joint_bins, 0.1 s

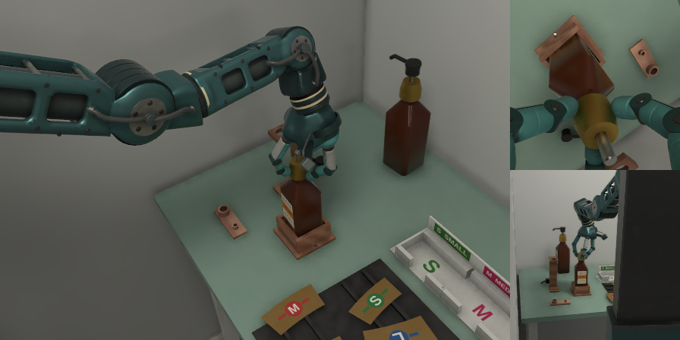R joints -17 49 40 -23 -83 -102, 601 152 196, -14 24 -96, -49 83 27, 33, tips 0 -25 152, 21 12 152, -21 12 152. Torso joints 832. Base. Camera 333 -522 872, 19 71 -68, 93 -36 -11

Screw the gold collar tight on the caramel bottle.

129 128 127 133 112 169 31 128 128 128 128 128 128 128 128 128 128 128 128 128
